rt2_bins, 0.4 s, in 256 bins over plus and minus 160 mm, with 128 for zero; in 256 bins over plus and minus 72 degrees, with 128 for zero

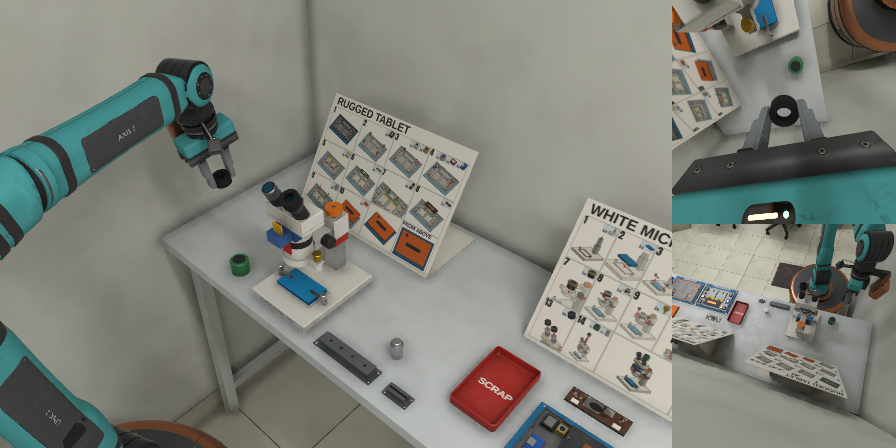R 483 202 259, 18 3 -98, -98 0 -18, 36. Base. Camera 28 -745 934, 49 61 -62, 77 -64 -3

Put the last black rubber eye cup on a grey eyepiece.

0 129 77 165 127 115 133 183 128 128 128
